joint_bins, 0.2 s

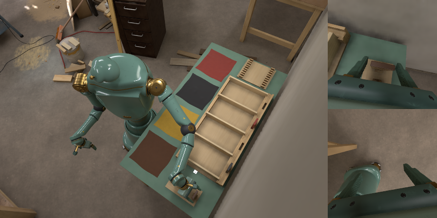R joints 3 -3 19 105 135 125 117, 342 -329 722, 0 0 -100, 0 -100 0, 110. L joints 61 43 -55 65 54 -94 110, 614 507 895, 29 55 -78, 89 -47 0, 75. Torso joints 340. Base. Camera 793 481 2396, -44 -14 -89, -12 99 -9

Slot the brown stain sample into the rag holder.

128 128 128 128 128 128 128 255 129 125 127 117 124 137 122 166 128 128 128 128
